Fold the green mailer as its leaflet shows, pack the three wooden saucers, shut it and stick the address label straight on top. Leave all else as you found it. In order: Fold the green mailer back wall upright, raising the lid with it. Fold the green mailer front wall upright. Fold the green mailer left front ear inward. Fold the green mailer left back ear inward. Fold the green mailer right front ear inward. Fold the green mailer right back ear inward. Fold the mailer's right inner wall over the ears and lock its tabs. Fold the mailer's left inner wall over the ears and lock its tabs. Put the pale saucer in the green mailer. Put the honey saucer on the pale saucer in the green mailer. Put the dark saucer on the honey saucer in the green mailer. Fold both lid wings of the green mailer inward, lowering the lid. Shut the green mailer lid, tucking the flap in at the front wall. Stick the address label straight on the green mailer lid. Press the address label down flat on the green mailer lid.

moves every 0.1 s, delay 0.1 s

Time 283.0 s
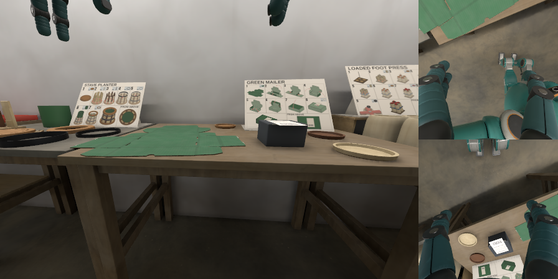C514 R538474292499600500411499545126t500425646i512574647m488574647e604428258 L454470313499600500590501456126t500575645i512426647m488426647e390447304 E527514

hold
R500497500e501504503 L500497500
R500490500e500507508 L500490499e499490498
R500482499501500500500e499503509 L500482499501500500500e498481496
R500475499e497497508 L499475499e498473493
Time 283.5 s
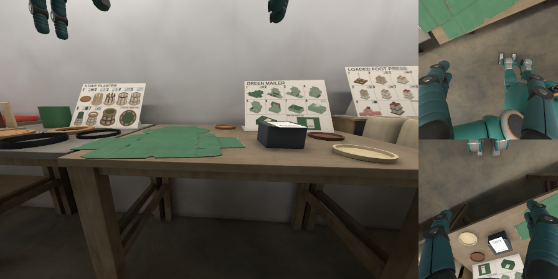C514 R538474292499600500411499545126t500425646i512574647m488574647e604431260 L454469312499600500590500456126t500575645i512426647m488426647e390446303 E527514

R500472499501500499500e495492506 L499473499e498469491
R500476500e495489503 L500476500500500499500e497471491
R499477500e495486501 L500476500e497470490
R500479500e496487499 L500479500e497469489
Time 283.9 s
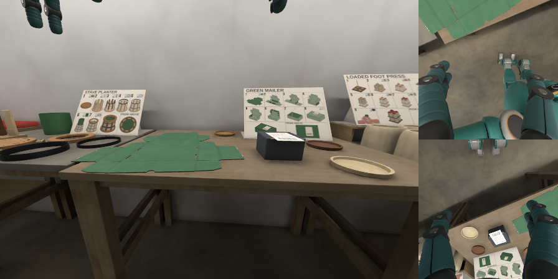C514 R537472290500600501411499545126t500425646i512574647m488574647e602439261 L453468311500600501590500456126t500575645i512426647m488426647e388445298 E527514

R500480500e496488499 L500480500e496467487
R500482500e496488497 L500482500e496462483
R500488501499500500500e497491496 L501487501500500501500e496459480
R501498502498500501500e498502499 L501496502e498472485
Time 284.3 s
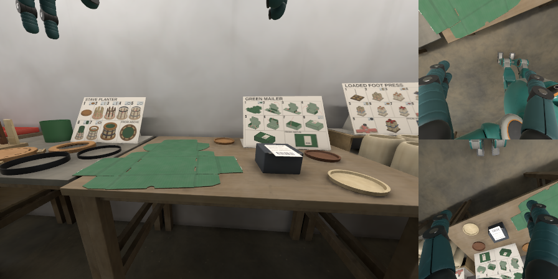C514 R536475289500600501410499545126t500425646i512574647m488574647e600445259 L453471309500600501590500456126t500575645i512426647m488426647e386441291 E527514

R501503501e499507502 L501502502499500500500e500490495
R501503501 Le500502501
hold
hold
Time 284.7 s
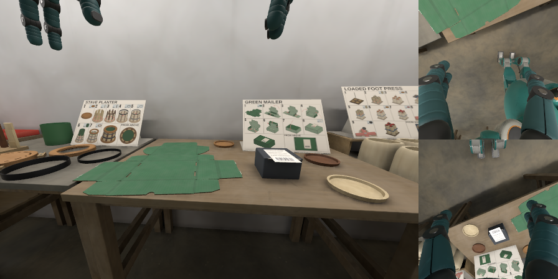C514 R537479289499600499410499545126t500425646i512574647m488574647e599449258 L453474310499600500590500456126t500575645i512426647m488426647e385437287 E527514

hold
B501502503
B502506508
B504512515
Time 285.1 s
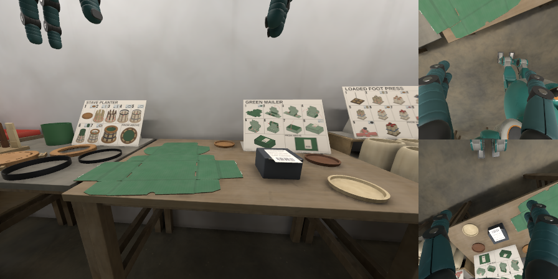C514 R537478289499600500410499545126t500425646i512574647m488574647e599448258 L453474310500600500590500456126t500575645i512426647m488426647e385437288 E527514

B506518522
B507523528
B508527533
B510530538
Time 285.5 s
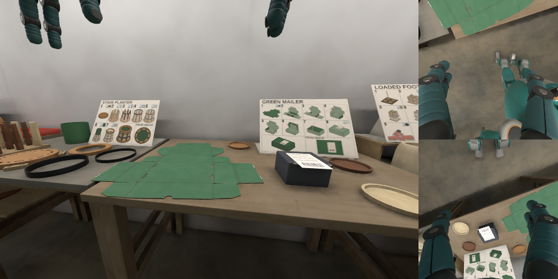C514 R537478289499600500410499545126t500425646i512574647m488574647e601448256 L453474310500600500590500456126t500575645i512426647m488426647e387437287 E527514

B511533542
B511536545
B511537546
B511538547
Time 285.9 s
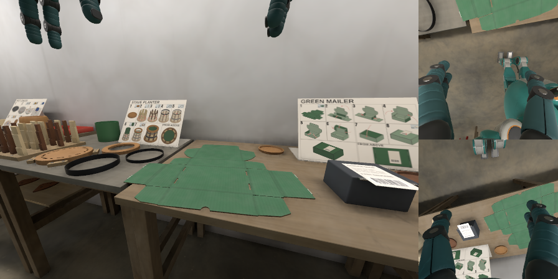C514 R537478289499600500410499545126t500425646i512574647m488574647e599448258 L453474310500600500590500456126t500575645i512426647m488426647e385437287 E527514

B511537546
B511535545
B510533542
B509531538
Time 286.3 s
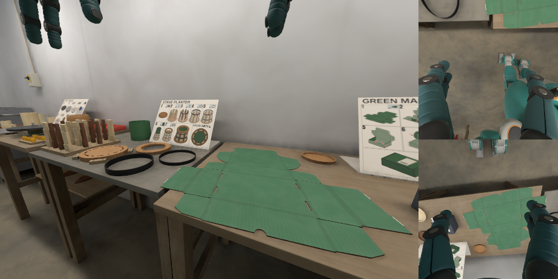C514 R537478289499600499410499545126t500425646i512574647m488574647e601448255 L453474310500600500590500456126t500575645i512426647m488426647e388437287 E527514

B508527534
B507523529
B506518523
L501500499500500501500 B505513516
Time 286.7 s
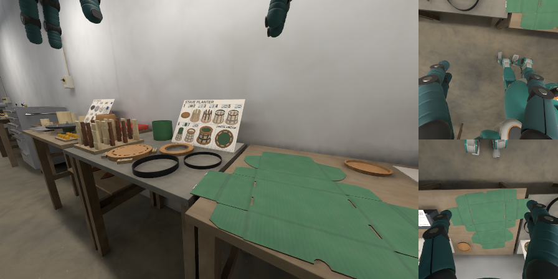C514 R536478289499600499410500545126t500425646i512574647m488574647e599448258 L453474310500600500590500456126t500575645i512426647m488426647e385437287 E527514

L501500499 B503507509
hold
hold
hold
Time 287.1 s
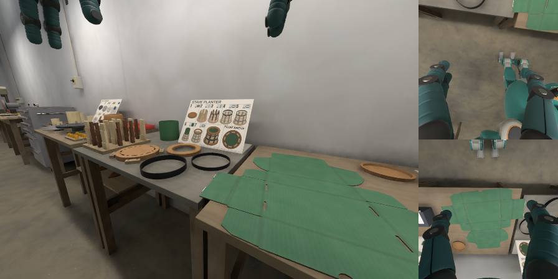C514 R537478289499600499410500545126t500425646i512574647m488574647e599448258 L453474310499600500590501456126t500575645i512426647m488426647e385437287 E527514

L501500500
L503502500498500497500
L507503499496500494500
L512504498493499491500
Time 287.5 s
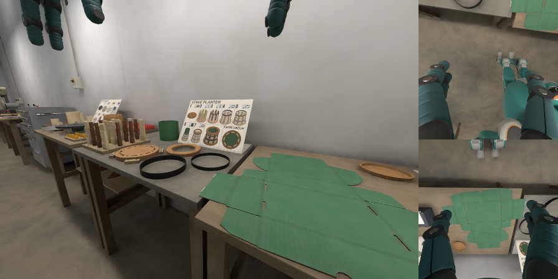C514 R537478289499600500410499545126t500425646i512574647m488574647e599448258 L454474309502600498590497456126t500575645i512426647m488426647e385437287 E527514

L517505497490498489500
L522505497488498485500
L526504497486498482500
L531501497484496479500e498521511
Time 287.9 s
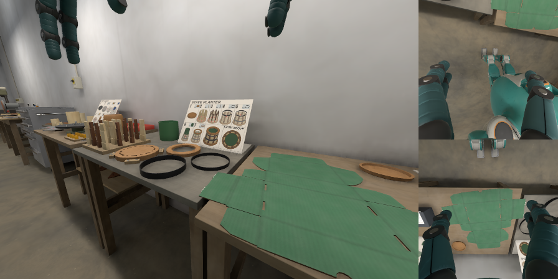C514 R537478289499600500410499545126t500425646i512574647m488574647e599448259 L462476308521596483588474460126t500575645i512426647m488426647e384441290 E527514

L536497499481494477500e499524514
L539493501479493474500e502529517
L541488506477492473500e502529516
L543485512474489473500e505532518
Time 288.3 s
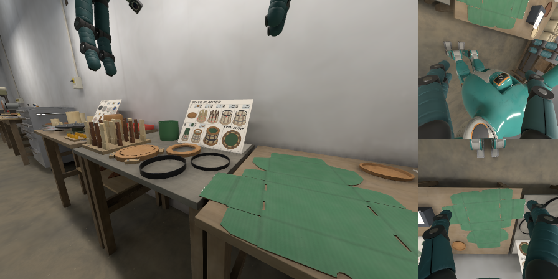C514 R537478289499600500410499545126t500425646i512574647m488574647e599448258 L476475307550579464577441477126t500575645i512426647m488426647e384451295 E527514

L545481520471487472500e508533519
L544481528468485473500e510533518
L543483538466482475500e512533517
L542488547465480478500e515534517
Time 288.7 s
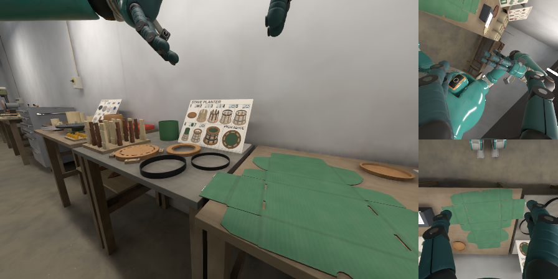C514 R537478289499600500410499545126t500425646i512574647m488574647e599448259 L498465316584527453543414527126t500575645i512426647m488426647e388464303 E527514

L542498555463479482500e520534518
L543511561462478486500e525534519
L544522564462477491500e528531518
L545537562463477496500e531529517
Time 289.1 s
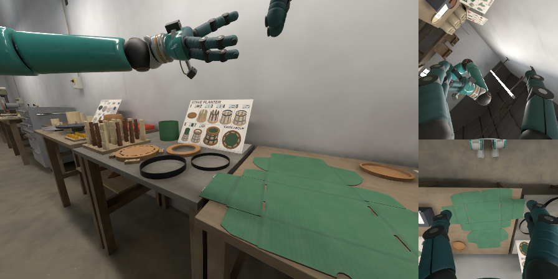C514 R537478289499600500410499545126t500425646i512574647m488574647e599448258 L515464337596488474511432572126t500575645i512426647m488426647e397479311 E527514

L547548556465477501500e535525516
L548560548467478507500e538522515
L547568539469480512500e539517514
L545574530471482516500
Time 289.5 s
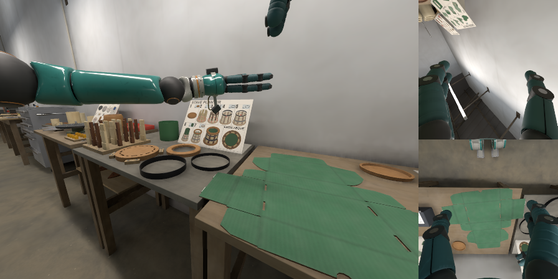C514 R537478289499600500410499545126t500425646i512574647m488574647e599448258 L537487364598488517481481596126t500575645i512426647m488426647e412490319 E527514

L539574520474483520500
L531573513475484523500e540503510
L521570509476486525500e539498508
L511564505476487526500e537493507
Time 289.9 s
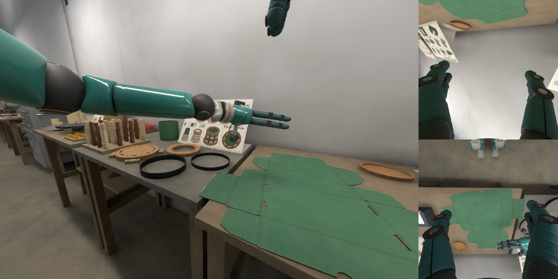C514 R537478289499600500410499545126t500425646i512574647m488574647e599448259 L552515372591521536462507592126t500575645i512426647m488426647e429493324 E527514

L501553503477487526500e534488507
L491544502477486525500e530485506
L485530502478487523500e526482505
L482517500479488520500e523480504
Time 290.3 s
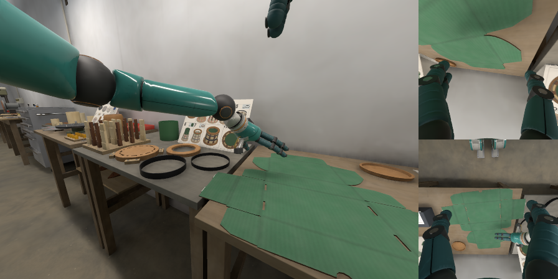C514 R537478289499600499410499545126t500425646i512574647m488574647e599448259 L552540374568564537440518578126t500575645i512426647m488426647e443490327 E527514

L480509497480489518500e519480503
L481500495481490515500e517480502
L483495493482491512500e515482502
L486491492483492510500e513483501
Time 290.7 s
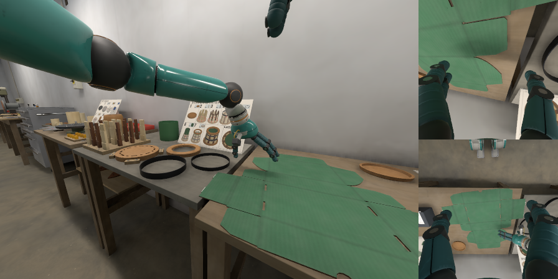C514 R537478289499600500410499545126t500425646i512574647m488574647e599448258 L542545373541589521422522559126t500575645i512426647m488426647e452482328 E527514

L488489490484493509500e512485501
L490485490486495507500e510486500
L492485490487496506500e509487499
L494485491489497504500e508488500
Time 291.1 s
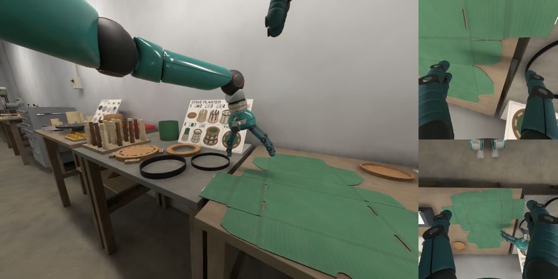C514 R537478289499600500410499545126t500425646i512574647m488574647e599449258 L537540368529596504414524546126t500575645i512426647m488426647e456475329 E527514

L495489491490498503500e506492500
L496489494492498502500e504493500
L498491495495498502500
L499494496497499502500
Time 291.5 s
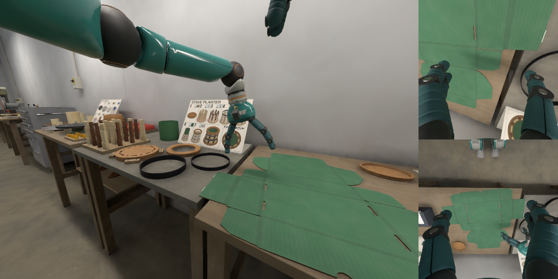C514 R537478289499600500410499545126t500425646i512574647m488574647e599448258 L535535365525597492412526539126t500575645i512426647m488426647e458470329 E527514

L500497498498500501500
hold
hold
L500500500
hold
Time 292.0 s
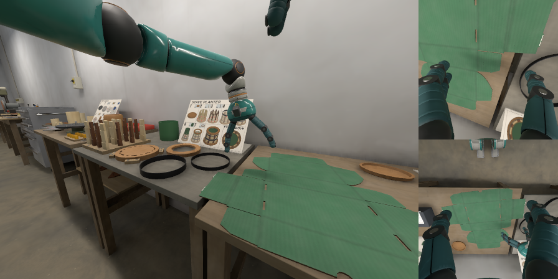C514 R537478289499600500410499545126t500425646i512574647m488574647e599448259 L535534364524597490411526538126t500575645i512426647m488426647e459470329 E527514

hold
hold
L499500501
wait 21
R512510506501500501500t500502500i500499500m500499500e512499490 L500501500t500498501i500502501m500502501
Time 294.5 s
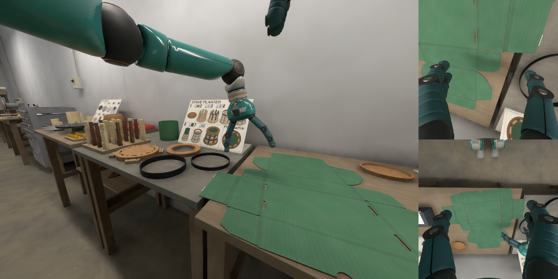C514 R537478289499600500410499545126t500425646i512574647m488574647e599448259 L535534364524597490411526538126t500575645i512426647m488426647e459470329 E527514

R524521513501499503500t500507503i500494502m500494502e522499481 L500502500t500492503i500506502m500506502
R531526516501499504500t500505501i500498501m500498501e525499477 L500503500t500495501i500503501m500503501
R532526516502499503500t500511504i500491503m500491503e522505480 L500503500t500489504i500508503m500508503
R533527517502500503500t500499498i500499499m500499499e520515484 L499504500t500502498i500500499m500500499
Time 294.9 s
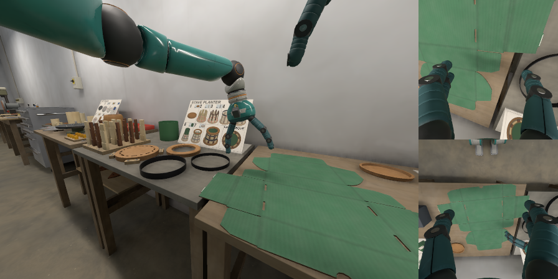C514 R545486293496600501410496544124t500430647i512570648m488570648e606448252 L535534364524597490411526538123t500570647i512430648m488430648e459470328 E527514

R535530518501500503500t500500498i500494499m500494499e518522487 L500503500t500500498i500505499m500505499
R537532519501499503500i500501498m500501498e517523487 L500504500t500503497i500501498m500501498
R538532520502499503500t500505499i500496499m500496499e515519486 L501503500t500496498i500504498m500504498
R538533520502499502500t500503499e512520488 L500504500i500502499m500502499
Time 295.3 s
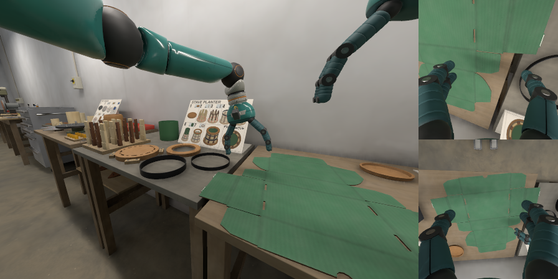C514 R561500302490600503410490542117t500432646i512566647m488566647e614456246 L535536364524597490411526538117t500569646i512434647m488434647e459471329 E527514

R537532519502500502500t500504499 L500504500t500495500i500503500m500503500
R538533520502500503500t500503499i500497499m500497499 L499505501t500497500i500505500m500505500
R539533520502499503500t500507500i500497499m500497499 L500504501t500493500
R538532520502499503500t500503501i500496500m500496500 L500504501t500496500i500504500m500504500
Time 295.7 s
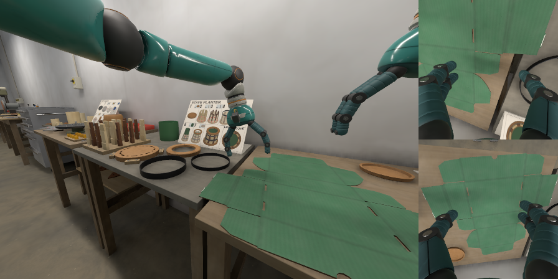C514 R578514311486599505410485542107t500437645i512561647m488561647e619465242 L535538364523597490411526538107t500563646i512439647m488439647e460472328 E527514

R537532520502500503500t500506500i500495500m500495500 L500505500t500494500i500504500m500504500
R537532520502500503500t500507500i500495500m500495500 L500505500t500494500i500505500m500505500
R537531519502499503500t500508500i500495500m500495500 L500506500t500495500
R537531519502499503500t500501500i500495500m500495500 L500510501t500499500i500505500m500505500
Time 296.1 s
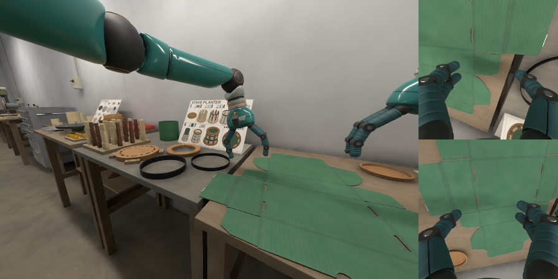C514 R594528320481598507411480540094t500445645i512556647m488556647e619473242 L535540364524597490411526538095t500556646i512444647m488444647e460473328 E527514

R537531520502500502500t500499500i500495500m500495500 L500513501t500499500i500505500m500505500
R535530519502500502500t500499500 L500510500t500499500
R529526516502499503500t500502500i500498500m500498500 L500503500500500499500t500497500
R517516510t500505500i500495500m500495500 L500500500t500498500i500502500m500502500
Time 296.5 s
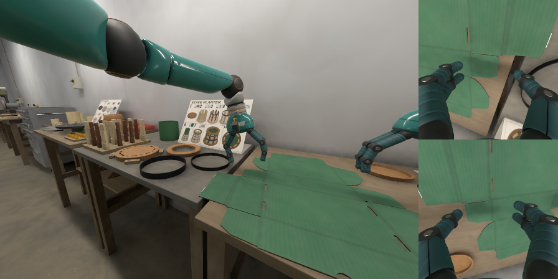C514 R609541328477597509411475539089t500445646i512551646m488551646e614480248 L535544364524597490411526538088t500554646i512449647m488449647e460476328 E527514

Rt500510500i500492500m500492500 Lt500492500i500507500m500507500
Rt500501500i500499500m500499500 Lt500499500i500502500m500502500
Ri500503500m500503500 Li500499500m500499500
hold
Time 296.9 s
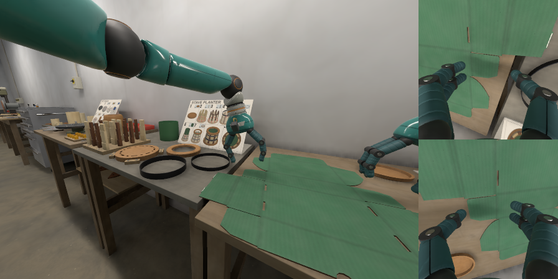C514 R612544330476597510411474538078t500451646i512547647m488547647e610482251 L535544365524596490412526538080t500550646i512453647m488453647e460476328 E527514

Li500497500m500497500
hold
R499500501
hold
hold
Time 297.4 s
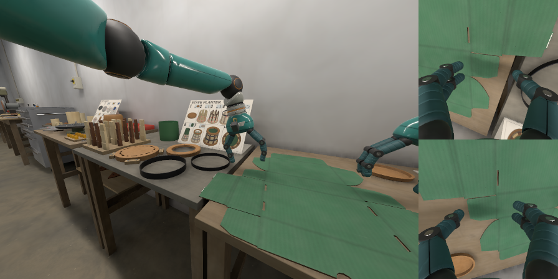C514 R612544330476597510411474538085t500448646i512550646m488550646e610482251 L535544364524596490412526538085t500552646i512450647m488450647e460476328 E527514

hold
R501508499 L501506498
R502516499 L502512497
R503521498 L502516496
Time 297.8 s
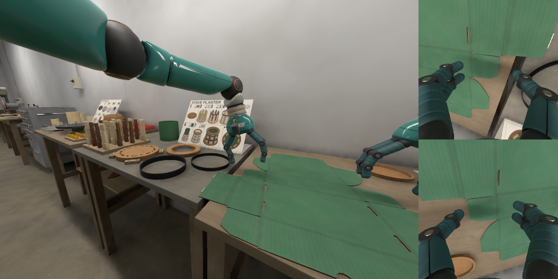C514 R612545330476597510411474538085t500448646i512550646m488550646e610482251 L535545364524596490412527538085t500552646i512450647m488450647e460476328 E527514

R503519499 L502514497
R501515499 L502513497
R500510500 L501511498
R501508500 L500509499
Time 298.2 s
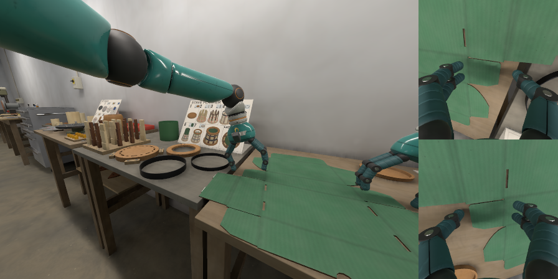C514 R613553329476597510411474538085t500448646i512550646m488550646e608486252 L536552363524596489412527538085t500552646i512450647m488450647e461480328 E527514

R500507500 L500506499
R500506500
hold
L501501501
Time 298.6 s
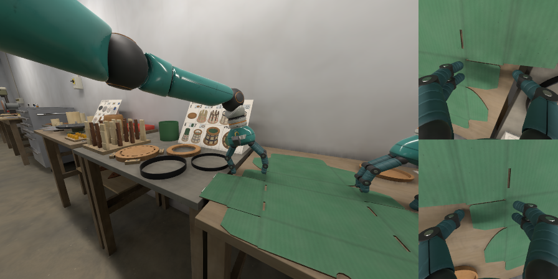C514 R613554330477597510411475539084t500449645i512550646m488550646e608487253 L536554362524596490412527538085t500552646i512450647m488450647e461481327 E527514

hold
R499505500501500502500t500498500 L501500500
R493502498e509499492 L503500495
R488499495 L505499489e497494502
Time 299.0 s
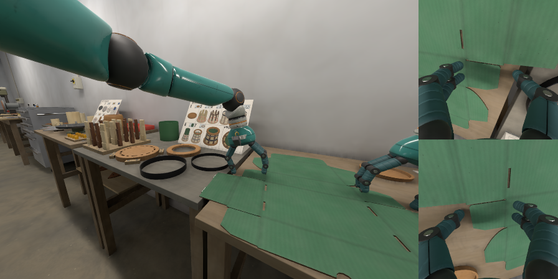C514 R613554330478597510411476539085t500449645i512550646m488550646e608487252 L536554362524596490412526538085t500552646i512450647m488450647e462481327 E527514

R487499491500501501500t500500501 L502499489500501500500
R489499488500503501500 L498499491500503500500t500496500
R487500483500504501500t500501500 L494500492500504500500t500493500
R484500480500505501500 L491500492499505499500t500493500
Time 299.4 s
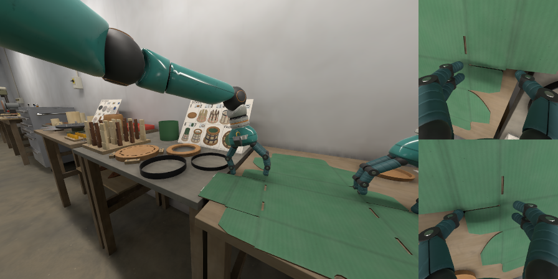C514 R608554325477597511412475541087t500447646i512550646m488550646e614486246 L536553358523597490412525541089t500556645i512450647m488450647e459479328 E527514

R482500478500506500500 L490500491499506499500t500493501
R483500478500506500500t500501500 L491500491499506500500t500494501
R486500483500505501500 L493500493500504500500
R492499489500503501500 L495500497500503500500t500499500
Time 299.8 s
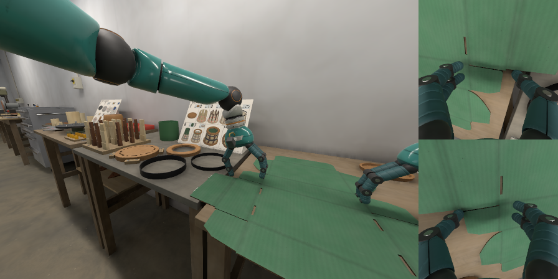C514 R600554316478597513416475548086t500448645i512550646m488550646e621486236 L532553355523597487416526548083t500550646i512450647m488450647e455479329 E527514

R499495496t500501500 L496495502t500502500
R505489500 L497489506t500503500
R504478502 L499478505
R502473501 L500472502
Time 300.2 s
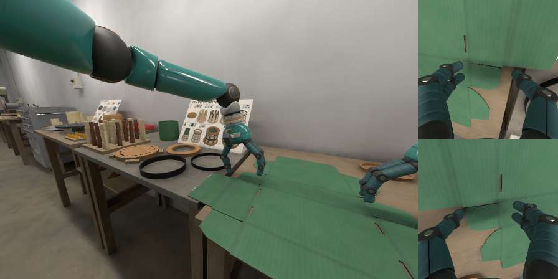C514 R600550315478597513417474550085t500448645i512550646m488550646e623485233 L530550356522597487417526550084t500551646i512450647m488450647e453478329 E527514

R501481500 L500480500
R500493499 L500494499
L500500500
hold
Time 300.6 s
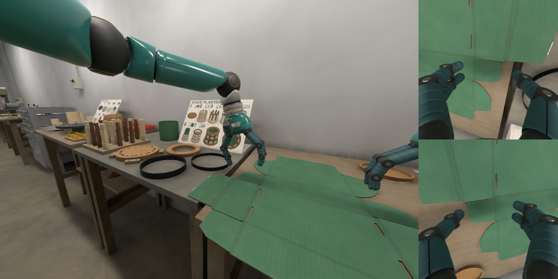C514 R601544315478597513417474550085t500449645i512550646m488550646e624482233 L530543356523597487417526550085t500551646i512450647m488450647e452474329 E527514

E498501
E482507
E452519
E418533
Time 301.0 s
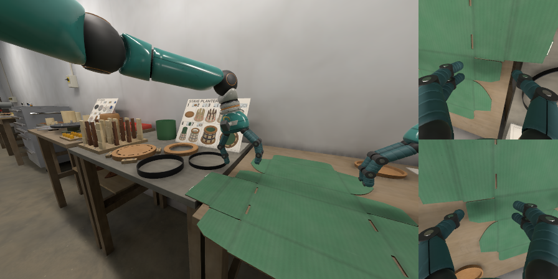C515 R597543318477597512415474547085t500449645i512550646m488550646e623482237 L526543357523597488415526547085t500551646i512450647m488450647e448474327 E525515

E391544
E379548
E385545
E409536
